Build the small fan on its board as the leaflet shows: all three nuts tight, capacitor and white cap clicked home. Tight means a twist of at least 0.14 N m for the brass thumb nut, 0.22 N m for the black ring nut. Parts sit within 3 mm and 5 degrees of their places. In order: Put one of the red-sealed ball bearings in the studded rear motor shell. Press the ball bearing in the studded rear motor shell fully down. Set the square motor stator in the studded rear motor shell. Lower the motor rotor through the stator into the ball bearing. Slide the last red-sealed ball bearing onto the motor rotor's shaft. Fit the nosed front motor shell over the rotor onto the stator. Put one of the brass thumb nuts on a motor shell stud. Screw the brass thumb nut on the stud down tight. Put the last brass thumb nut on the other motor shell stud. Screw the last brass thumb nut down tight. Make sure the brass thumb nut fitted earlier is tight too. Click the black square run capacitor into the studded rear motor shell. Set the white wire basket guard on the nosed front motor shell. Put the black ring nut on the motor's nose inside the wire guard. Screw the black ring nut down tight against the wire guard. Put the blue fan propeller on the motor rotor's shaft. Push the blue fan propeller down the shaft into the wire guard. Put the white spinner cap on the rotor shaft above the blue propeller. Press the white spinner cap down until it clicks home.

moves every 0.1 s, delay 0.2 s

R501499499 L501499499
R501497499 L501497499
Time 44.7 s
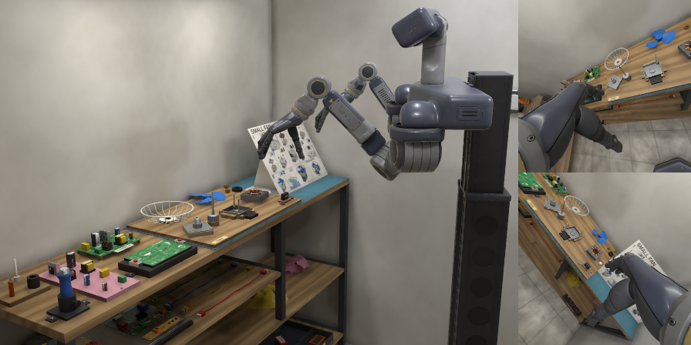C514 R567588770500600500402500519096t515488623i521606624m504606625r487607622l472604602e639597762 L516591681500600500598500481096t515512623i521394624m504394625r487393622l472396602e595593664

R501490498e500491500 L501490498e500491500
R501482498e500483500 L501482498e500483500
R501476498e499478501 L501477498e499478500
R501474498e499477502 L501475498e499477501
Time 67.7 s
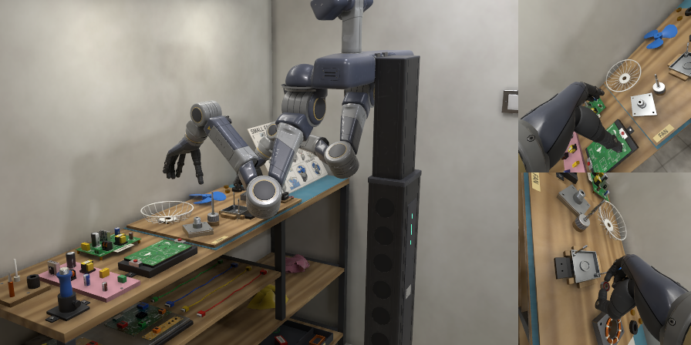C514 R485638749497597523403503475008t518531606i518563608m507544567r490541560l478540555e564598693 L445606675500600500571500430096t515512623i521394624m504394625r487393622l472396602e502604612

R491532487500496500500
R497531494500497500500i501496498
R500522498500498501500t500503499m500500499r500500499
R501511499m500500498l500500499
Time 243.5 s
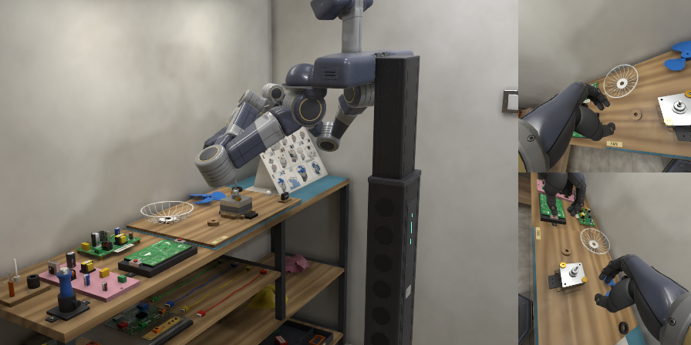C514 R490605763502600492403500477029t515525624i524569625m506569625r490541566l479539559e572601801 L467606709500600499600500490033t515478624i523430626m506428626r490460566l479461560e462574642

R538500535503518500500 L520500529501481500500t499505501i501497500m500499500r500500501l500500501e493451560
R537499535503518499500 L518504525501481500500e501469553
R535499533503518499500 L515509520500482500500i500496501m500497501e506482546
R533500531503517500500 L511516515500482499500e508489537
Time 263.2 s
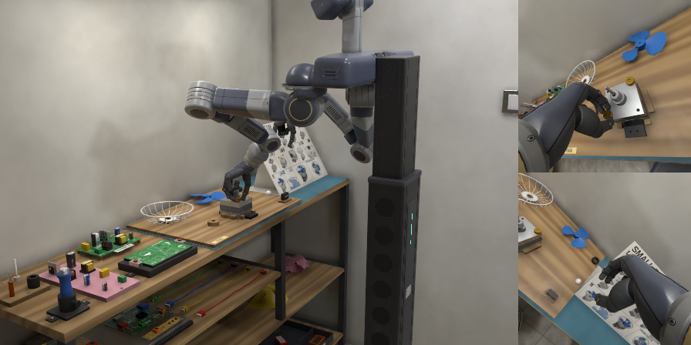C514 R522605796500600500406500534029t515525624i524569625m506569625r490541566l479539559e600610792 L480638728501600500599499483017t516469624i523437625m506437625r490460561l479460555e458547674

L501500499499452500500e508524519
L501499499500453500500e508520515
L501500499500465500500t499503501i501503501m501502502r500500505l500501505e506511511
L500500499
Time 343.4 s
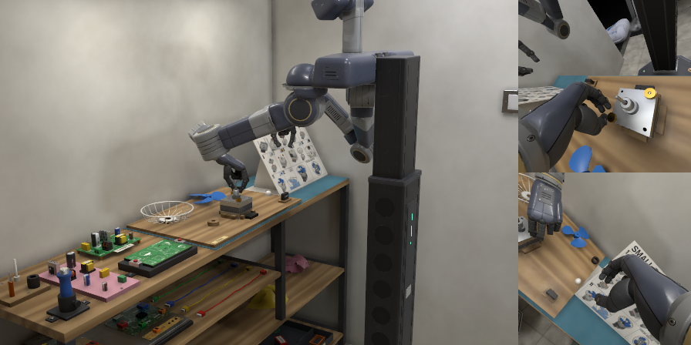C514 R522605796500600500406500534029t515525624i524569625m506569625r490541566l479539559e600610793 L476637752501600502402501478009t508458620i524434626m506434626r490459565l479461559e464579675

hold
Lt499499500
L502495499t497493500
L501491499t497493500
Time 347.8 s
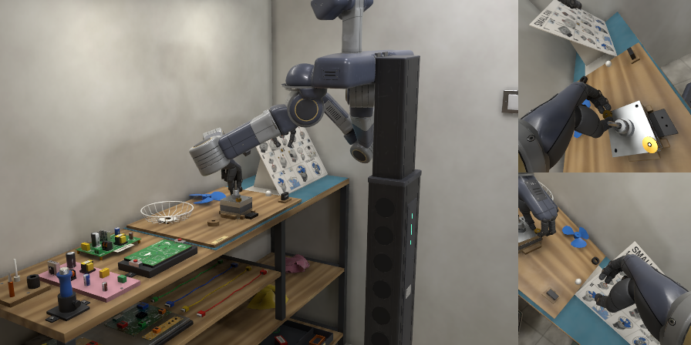C514 R522605796500600500406500534029t515525624i524569625m506569625r490541566l479539559e600610793 L475638750500600500465500406012t516466623i523440624m506439623r490460560l479460554e464584650

L501500501500520500500t503465482i497516494m499515493l500499499
L501500501500525500500m500516493r499499498l500499499e497497518
L501500501500526500500m500515493l500499499
L501500501500526500500t499466482i496516493l500499499
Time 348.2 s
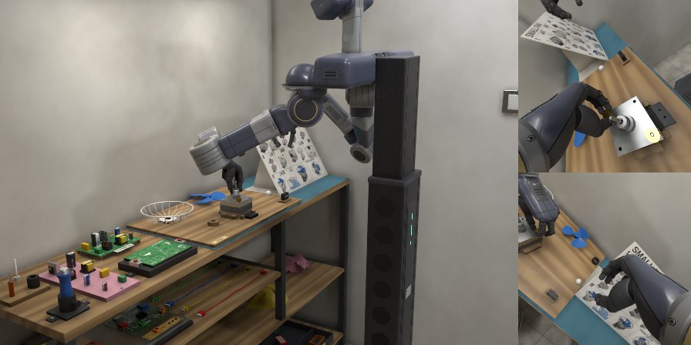C514 R522605796500600500406500534029t515525624i524569625m506569625r490541566l479539559e600610793 L475638750500600500447500415009t519464623i524442624m505440623r490459558l479459552e464584652

L502501500500526500500
L502500500500526500500t495467483i497518492r500499499e499493527
L502500499499526500500
L502500499499526500500t491469484m501512494
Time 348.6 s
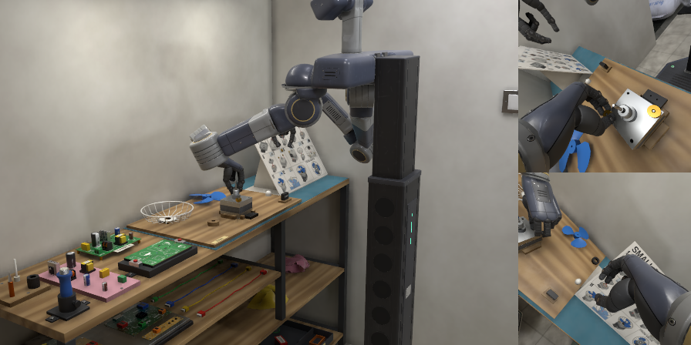C514 R522605796500600500406500534029t515525624i524569625m506569625r490541566l479539559e600610793 L475638751500600501419500442006t525462622i522440625m505442623r490458556l478458551e463583661

L503500499499525500500t488471484
L503500498499516500500t493469484i494519493m500514494
L502499497t492471485m500512494
Lt491474487i496518493m501510495
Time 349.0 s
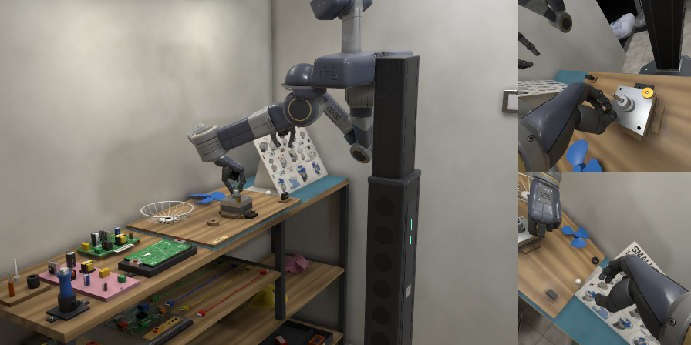C514 R522605796500600500406500534029t515525624i524569625m506569625r490541566l479539559e600610792 L475638751500600500403500474002t530459621i526441625m505445622r490457556l478458551e463580673

Lt489486494i499515495m502506497
Lt491491497i499514496m501505498
Lt490497499i499508497m500500499r500500502l500501501
Lt488512504i500498499m501491502r500501504l501501502
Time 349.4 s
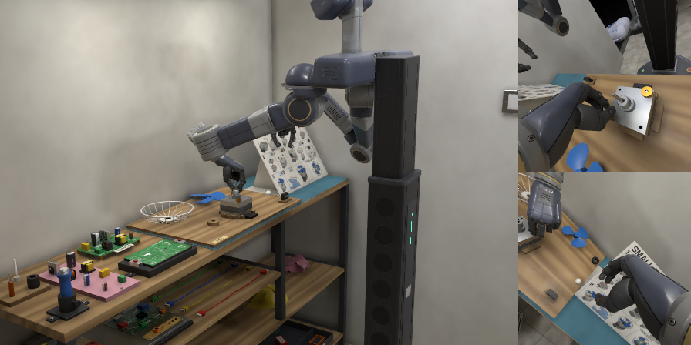C514 R522605796500600500406500534029t515525624i524569625m506569625r490541566l479539559e600610792 L475638751500600500403500476000t532451619i523442625m505448622r490457556l478458551e464579674

Lt487522506i500490500m501484503r500502508l501502507
Lt487525505i500489500m501484503r500501505l500502505
Lt485526504m501491501r500500502
Lt484520502i500498500m500498500r500500502l500500502
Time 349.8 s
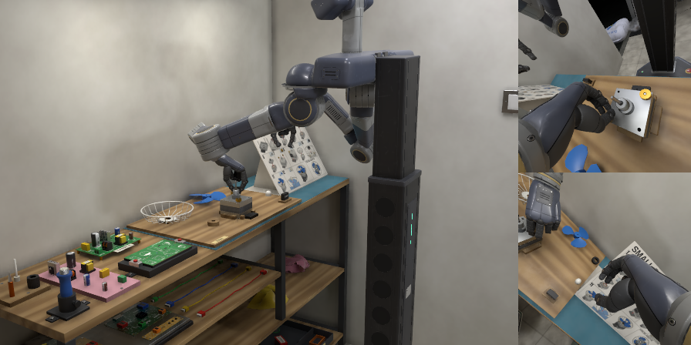C514 R522605796500600500406500534029t515525624i524569625m506569625r490541566l479539559e600610792 L476638750500600499403500477006t527457621i523437625m506436625r490459562l479460556e464579674

Lt494504500
L501498499t501496500r500500502
L501492498r500500502l501500501
L501486498t502496500e496491500
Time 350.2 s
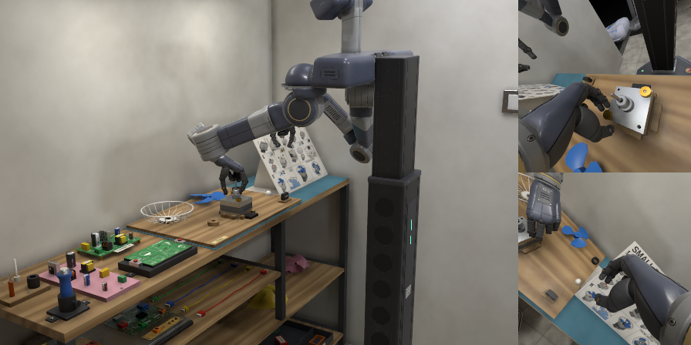C514 R522605796500600500406500534029t515525624i524569625m506569625r490541566l479539559e600610793 L475638751500600500403500476031t513478624i523432625m506432625r490459565l478460558e464579674

L501483499t501498500r500501501
L500484500
L500490499
hold
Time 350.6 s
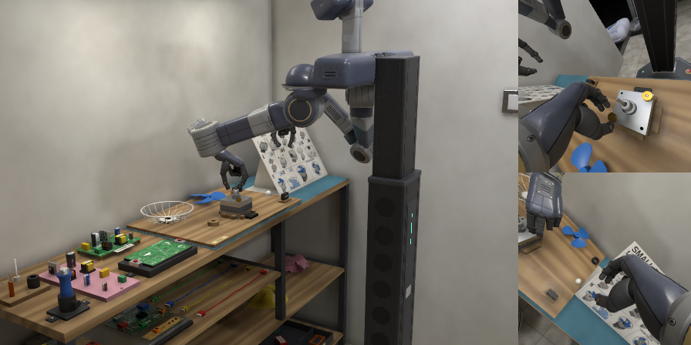C514 R522605796500600500406500534029t515525624i524569625m506569625r490541566l479539559e600610793 L475633751500600500403500476028t514475624i523432625m506432625r490460566l479461559e462576674

L501499499
hold
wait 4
L501500498501492500500t501497500m500501500
L500502498501484500500t501491498i500504499m500504499r500500498l500500499
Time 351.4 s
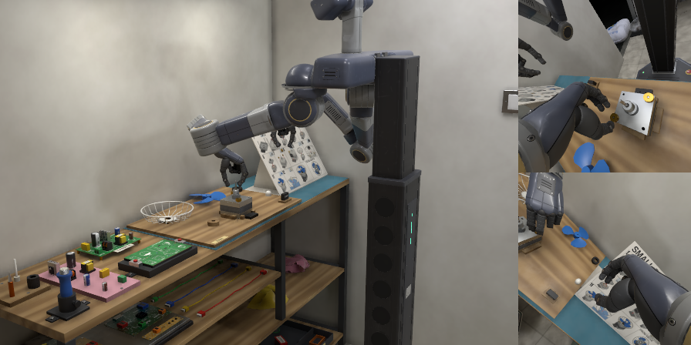C514 R522605796500600500406500534029t515525624i524569625m506569625r490541566l479539559e600610793 L475631751500600500403500476028t515475624i523432625m506432625r490460566l479461559e462575674

L500502499500482500500t500496500i500501500m500502500r500500499l500501500
L501502499500482500500t500502500m500499500r500500501l500500501e499504483
L501502499501482500500m500498501r500500501l500500501
L500502499501482500500
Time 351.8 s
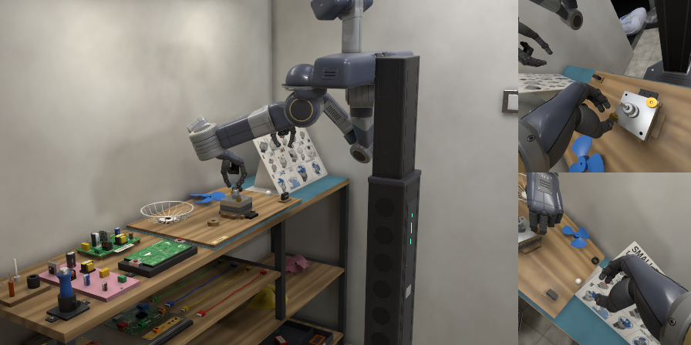C514 R522605796500600500406500534029t515525624i524569625m506569625r490541566l479539559e600610793 L475632751500600500409500458019t515469623i523434625m506435625r490460565l479461559e462578668

L500502499500482500500
L501502499500482500500
L501502499500482500500e501501485
L500502499500482500500
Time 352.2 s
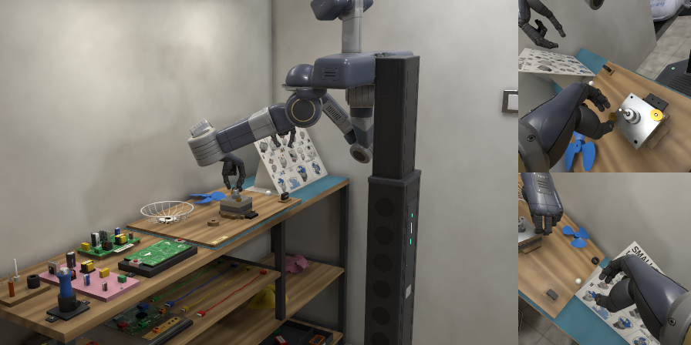C514 R522605796500600500406500534029t515525624i524569625m506569625r490541566l479539559e600610793 L475633751500600500424500435025t515473624i523433625m506433626r490460566l479461560e462580660

L500502499500482500500
L501502498500482500500
L501502499500482500500e500499489
L500502499501483500500
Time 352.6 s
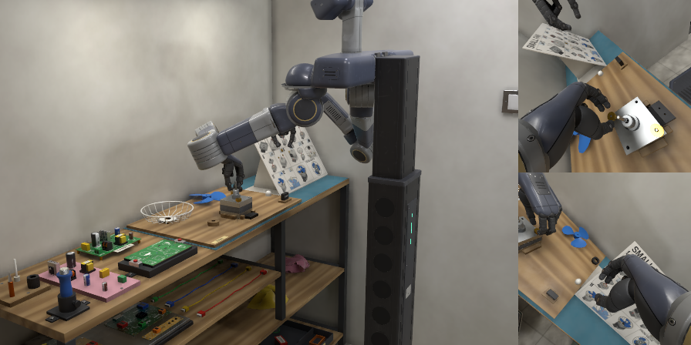C514 R522605796500600500406500534029t515525624i524569625m506569625r490541566l479539559e600610792 L475634751500600500445500416025t515473624i523433625m506433626r490460566l479461560e463581654

L500504499501490500500
L501506499500497500500t500499500i500502500m500502499
L501507499t500493499m500504499r500500499l500500499
L501506500t500499500m500502500r500499500l501500500
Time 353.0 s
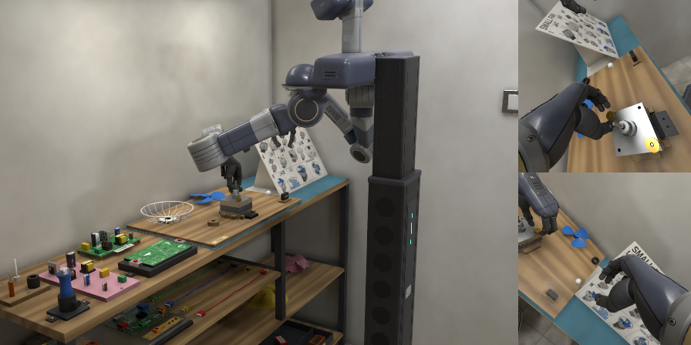C514 R522605796500600500406500534029t515525624i524569625m506569625r490541566l479539559e600610793 L475635751500600501466501406025t515473624i523433625m506433626r490460566l479461560e463581649

L501503500t501491498i500504499m500505499r500500499l500500499
L501501499t500502501i501500500m500499500r500500501l500500501
Lt500504501i500502501m500503501
Lt500504501i500502501m500503501
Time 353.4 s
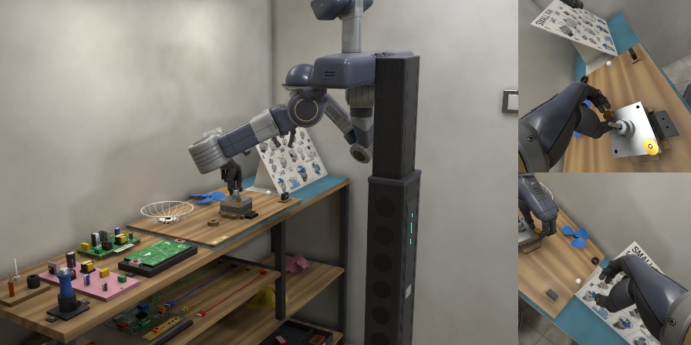C514 R522605796500600500406500534029t515525624i524569625m506569625r490541566l479539559e600610793 L475638751500600500466500406018t515469624i523436625m506436625r490460566l479461559e464583650

Lt499500500i500502500m500501500
Lt500490498i500503499m500503498r500500499l500500499
Lt502479494i499508497m500507496r500500497l501500497
Lt503471489i498512495m500512494
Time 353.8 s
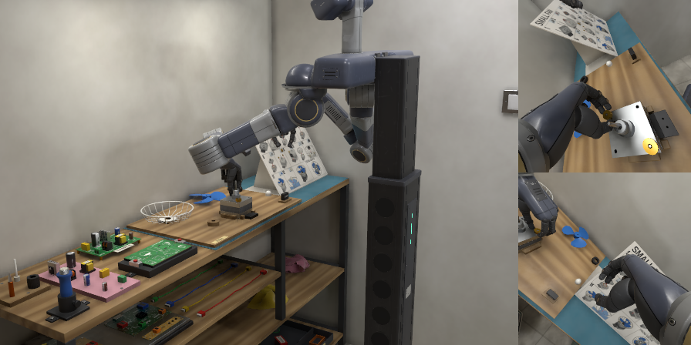C514 R522605796500600500406500534029t515525624i524569625m506569625r490541566l479539559e600610793 L475638751500600500466500406018t515471624i524439625m506439625r490460567l478461560e464583650

L501499500500502500500t503471488i498513495m499513494r500500497l501499497
L501499500500511500500r500500497l501500497
L501499500500520500500r500500497l500500498
L501499501500525500500r500500497l500500498e498497517
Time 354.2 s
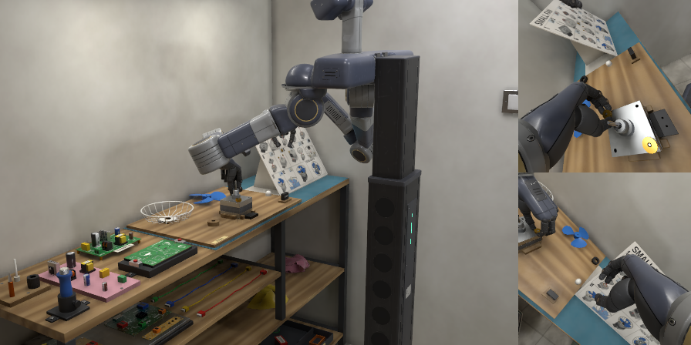C514 R522605796500600500406500534029t515525624i524569625m506569625r490541566l479539559e600610793 L475638750500600500465500406010t516466624i524441624m506440624r490460563l479461557e464583650

L502499500500526500500t501475489m501511495r500500497l500500498
L502499500500526500500t500477491i497511496m501508496l500499498
L502499499500526500500t498480492m501507497r500499497l500499498
L501499499500525500500t496481492i498510496m500506497
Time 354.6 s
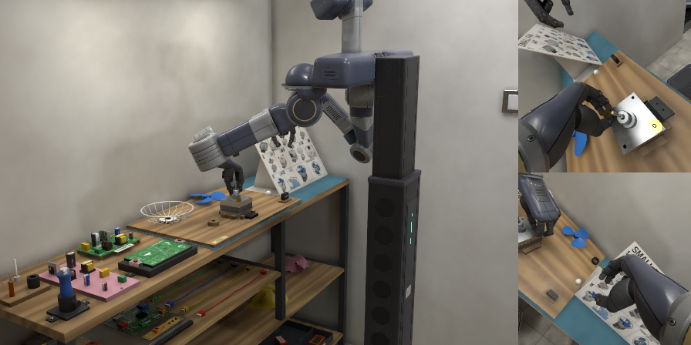C514 R522605796500600500406500534029t515525624i524569625m506569625r490541566l479539559e600610792 L475638751500600500432500427010t518465623i524440625m505442624r490460559l479460554e463582659

L501499499500525500500t495482493l500499499e499492526
L501499499500526500500t493484494i499509497m500506498r499499499l500499499
L501498499500524500500t492481493i498510497m500507497
L501498499500515500500t491480492i498511496r500498499
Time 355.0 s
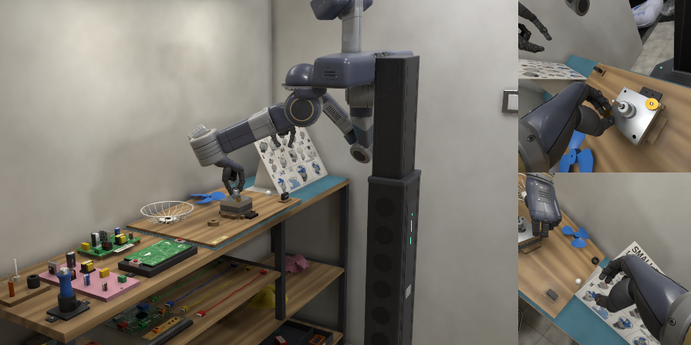C514 R522605796500600500406500534029t515525624i524569625m506569625r490541566l479539559e600610793 L475638751500600500409500458009t521465623i524440625m505442624r490459557l478459552e463579670

Lt491481492i498509497m501509496
L500499500t490483493i499507497m501508496
Lt489485494i499506498m501507497
Lt493489496i499504499m500505498
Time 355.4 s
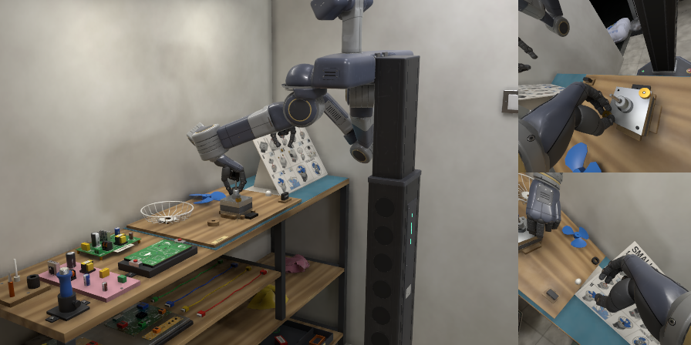C514 R522605796500600500406500534029t515525624i524569625m506569625r490541566l479539559e600610793 L475638750501600500403501476008t521464623i523442624m506441625r490457556l478458551e463579674

Lt497496499i499501500m500502499
Lt500501500i500499500m499500500
Lt500502500i500498500m500498500
Lt499503500i500497500m500497500
Lt499504500i500496500m500496500
Lt496507500i500493500m500494500r500502504l500500503
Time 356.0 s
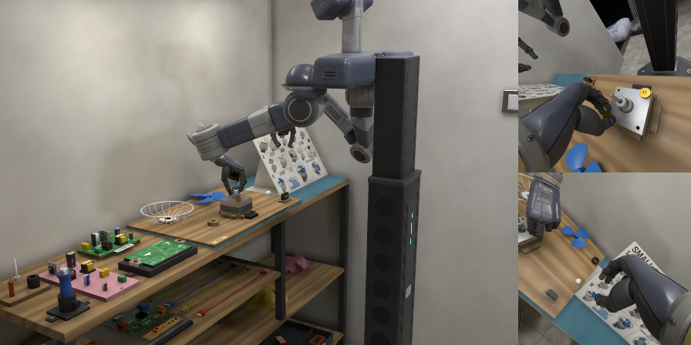C514 R522605796500600500406500534029t515525624i524569625m506569625r490541566l479539559e600610793 L475638750500600500403500476012t522466624i524440625m505439625r490457556l478458551e463579674

Lt495506500r500501504l500501503
Lt495504500r499500505l501502506
Lr500501505l500501503
L501498499r500501505l500500503
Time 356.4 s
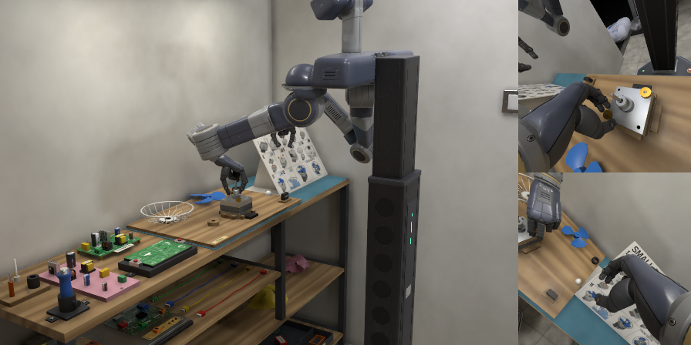C514 R522605796500600500406500534029t515525624i524569625m506569625r490541566l479539559e600610793 L475638751500600500403500476025t519473624i524433625m506433625r490459559l478459553e463579674

L501493499r500501503l500500502
L501486499r500500502
L500483499e496489500
L500484499l501500501
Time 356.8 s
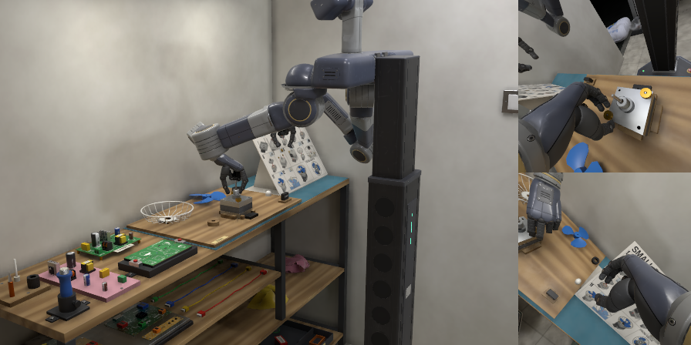C514 R522605796500600500406500534029t515525624i524569625m506569625r490541566l479539559e600610793 L475637751500600500403500476028t516475624i524432625m506432625r490460565l478460558e463578674

L501490499
Ll500501501
hold
hold
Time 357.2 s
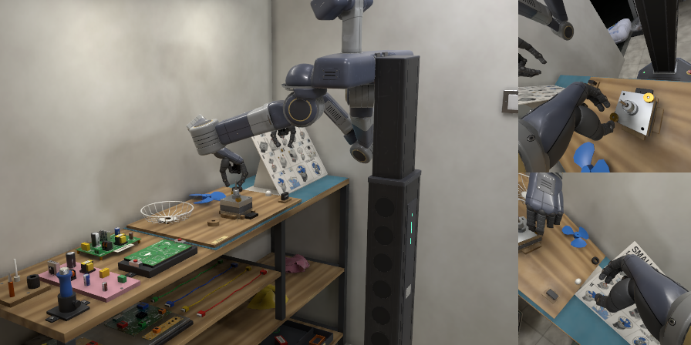C514 R522605796500600500406500534029t515525624i524569625m506569625r490541566l479539559e600610793 L475631751500600500403500476028t516475624i524432625m506432625r490459566l479460559e462575673

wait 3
L501501499501492500500t499498500m501501500
L500502499501485500500t500488497i499505499m500506498r500500498l501500498
L500502498500482500500t500497500i500501500m500502500r500501500l501500500
L501502498500482500500t501487497i499506499m500506498r500500498l501499498
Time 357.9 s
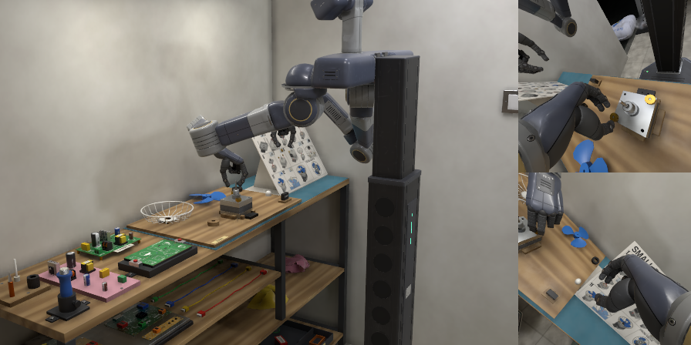C514 R522605796500600500406500534029t515525624i524569625m506569625r490541566l479539559e600610793 L475631751500600500405500468026t515473624i524432625m506433625r490460566l478461560e462575672

L501503499500482500500t499506502i501498501m500497501r500500501l500500501e500504483
L501503499500482500500
L500503499501482500500
L500502499501482500500
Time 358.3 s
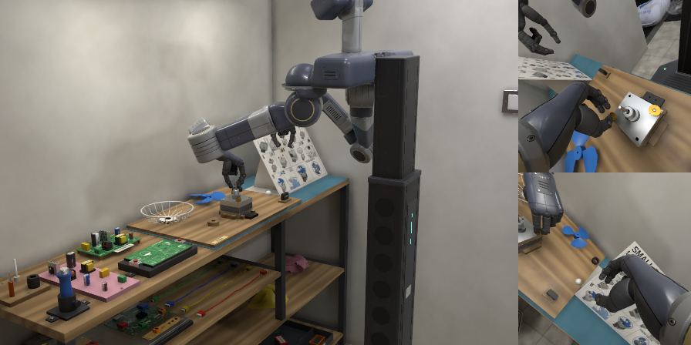C514 R522605796500600500406500534029t515525624i524569625m506569625r490541566l479539559e600610792 L475633751500600500420500440021t515470624i524434625m506434625r490460565l479461559e462579662

L501502499500482500500e500501486
L501503499500482500500
L500503499500482500500
L500503499500482500500
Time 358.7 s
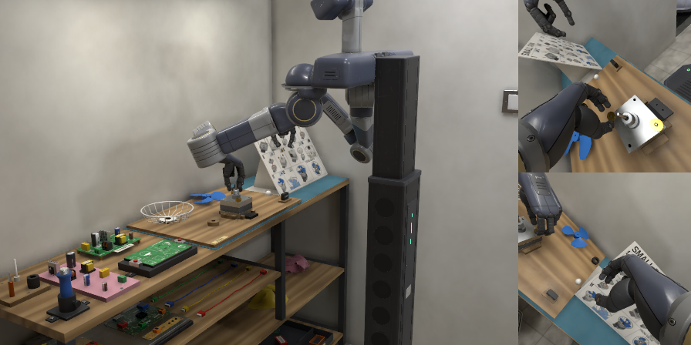C514 R522605796500600500406500534029t515525624i524569625m506569625r490541566l479539559e600610793 L475634751500600500440500420025t514473624i524433625m506433625r490460566l479461559e462580655

L501503499500483500500
L501503499500484500500t501498500i500502500m500502500e500498492
L501504499500490500500t501493499
L501505499t500499500
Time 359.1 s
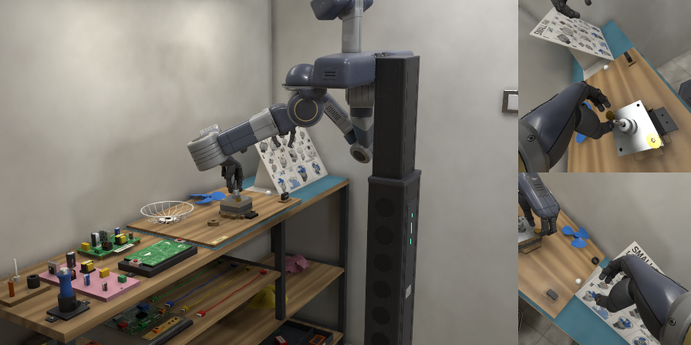C514 R522605796500600500406500534029t515525624i524569625m506569625r490541566l479539559e600610793 L475636751500600500460500408025t514473624i524433625m506433625r490460566l479461559e463581651

L501505499
L500503499
Lt500501500
L501500499
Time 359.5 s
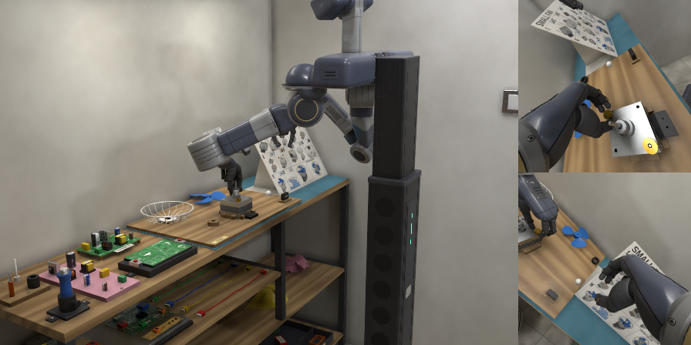C514 R522605796500600500406500534029t515525624i524569625m506569625r490541566l479539559e600610793 L475638750500600500466500406021t515471624i524435625m506435625r490460566l479461559e463581650

Lt500496500i500504500m500503500
Lt500495500i500505500m500504500
Li500505500m500504500
Lt500498499i499501499m500501500
Lt501488496i499505498m500504498r500500498l500499498
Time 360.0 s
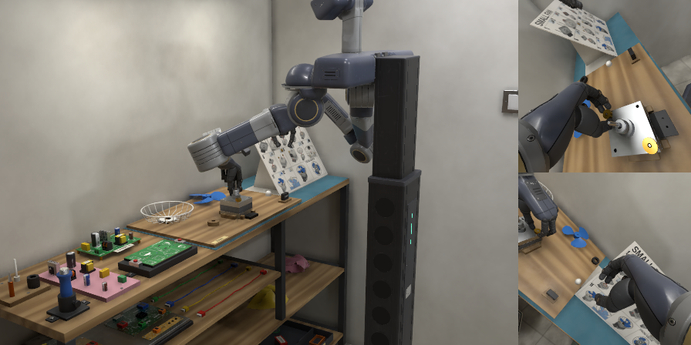C514 R522605796500600500406500534029t515525624i524569625m506569625r490541566l479539559e600610793 L475638750500600500465500406016t515469624i524438625m506437625r490460566l479461559e463581650

Lt502480492i498509496m500508496r500500497l501500497
L500499499500501500500t503477491i498512496m500510495l501500497
L500499500500510500500t502477491r500500497l501499498
L501499500500520501500i498512496r500500497l501500498
L501499500501525500500t502477491i498513496r500500497l500500498
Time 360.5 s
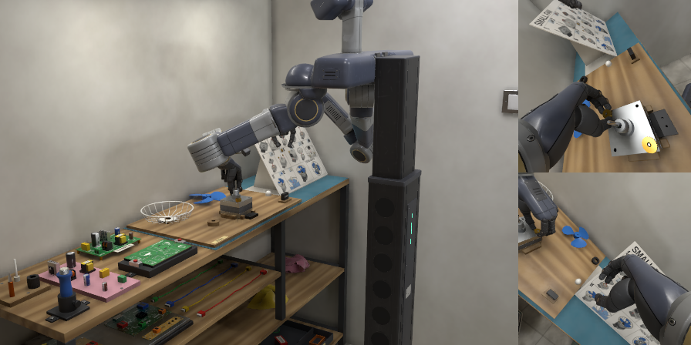C514 R522605796500600500406500534029t515525624i524569625m506569625r490541566l479539559e600610793 L475638750500600500463500407011t516465623i524439625m506439624r490460563l479461556e463582651

L502499500500526500500t501481493i498512496m499508497r500500497l500500498e498498520
L502498499500526500500l500500498
L502498499500525500500t499478491i497513495r500499497l500499498
L502499499500525500500t498476490i497514495m500508496l500499498
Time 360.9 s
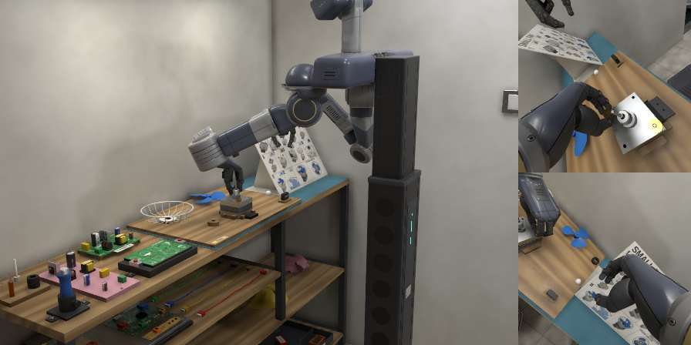C514 R522605796500600500406500534029t515525624i524569625m506569625r490541566l479539559e600610793 L475638750500600500431500427010t518465623i524439625m505441624r491460559l479460554e462581659

L501499499500526500500t498475489i497514495m501509496e500492527
L501499500500526500500t496476490r499499499l500499499
L502499500500524501500t494478491
L502498499500515501500t492479491m500507496r499498499
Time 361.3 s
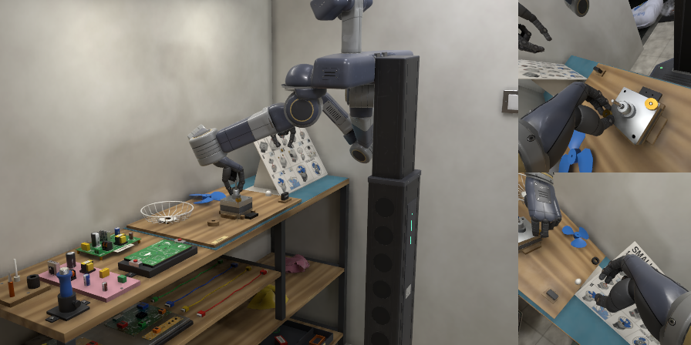C514 R522605796500600500406500534029t515525624i524569625m506569625r490541566l479539559e600610793 L475638750501600500411501454009t520464623i523439625m505441624r491459557l479459552e462580667

Lt489481492i499513495m500505497
Lt488483492i499510496m500505497
Lt488484493
Lt493488496i499505499m501505498
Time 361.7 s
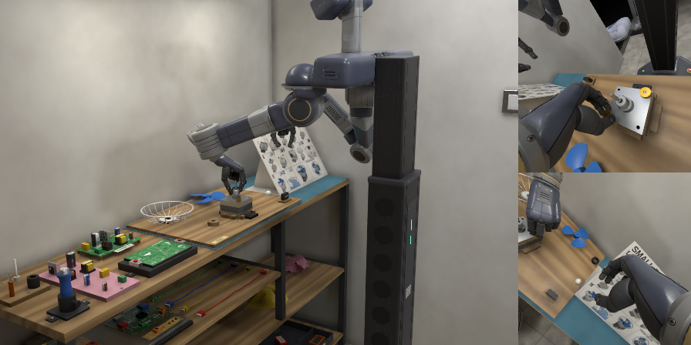C514 R522605796500600500406500534029t515525624i524569625m506569625r490541566l479539559e600610793 L475638750500600500403500476008t521464623i523441625m505441624r490457556l478459551e463578674

Lt498496499i500501500m500503499
L500499501t501500500i500499500m500501500
Lt501501500i500497500m500499500
Lt500502500i500496500m500497500
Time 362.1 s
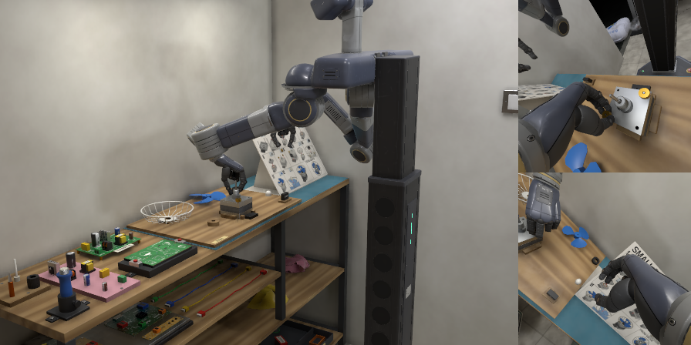C514 R522605796500600500406500534029t515525624i524569625m506569625r490541566l479539559e600610793 L475638750500600500403500476010t520465624i523442625m505439624r490457556l478459551e463578674

Lt499503500i500496500m500495500
Lt495508500i500494500m500494500r500502504l500501502
Lt494508500r500501504l501502505
Lt495505501m501497501r500500505l500501504
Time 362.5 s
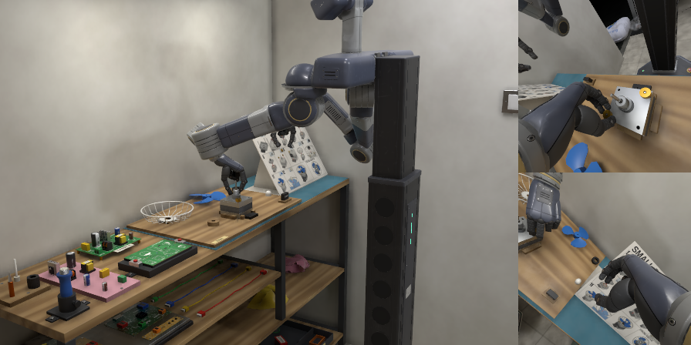C514 R522605796500600500406500534029t515525624i524569625m506569625r490541566l479539559e600610793 L475638751500600500403500476016t522468624i523437625m505437624r490457556l478459551e463578674

Li500498501r500501505
L500498499t499500500r500501505l500500502
L500493499r500501503
L501486499r500500502
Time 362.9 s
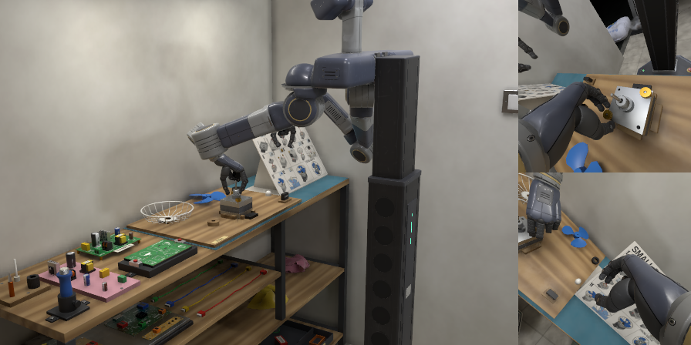C514 R522605796500600500406500534029t515525624i524569625m506569625r490541566l479539559e600610793 L475638751500600500403500476028t516475625i523432625m506432625r490459562l478460556e463578674

L501483498l500500502e496490499
L501484498t499500500
L501490499
Ll501500501
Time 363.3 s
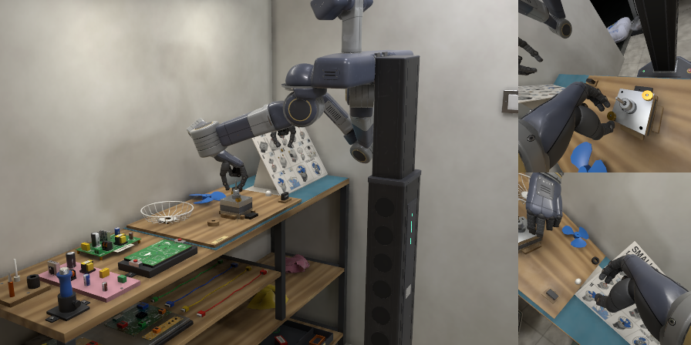C514 R522605796500600500406500534029t515525624i524569625m506569625r490541566l479539559e600610793 L475633751500600500403500476028t516475624i523431626m506431625r490460565l478460558e462575673

hold
Ll501501501
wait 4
L500501499500492500500t500497499i500503499m500502499
L500502499500485500500t501492499i500505499m500504499r500500498l500500498
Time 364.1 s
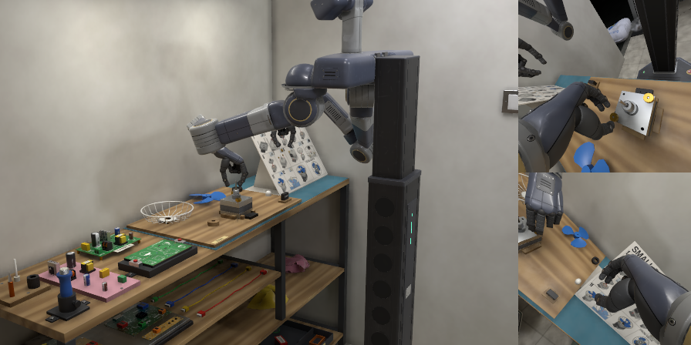C514 R522605796500600500406500534029t515525624i524569625m506569625r490541566l479539559e600610793 L475631751500600500403500476028t515475624i523431626m506431625r490460566l479461560e462574673

L501502498501482500500t500497500i500502500m500502500r501500500l500500499
L501502498501482500500t501492498i500504499m500504499r500500498l500499498
L500503499500482500500t500504501i500498501m500498501r500500501l500500501e499502483
L501503499500482499500
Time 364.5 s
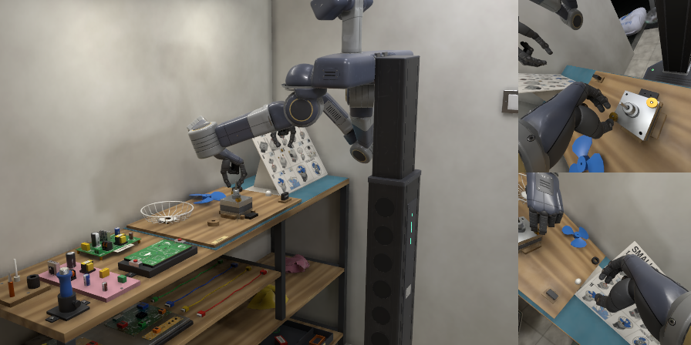C514 R522605796500600500406500534029t515525624i524569625m506569625r490541566l479539559e600610793 L475632751500600500409500458020t515470624i523435625m506434625r490460565l479461559e461577667

L501502499500482500500
L501503499500482500500i500499500
L500503499501482500500
L500503499501482500500
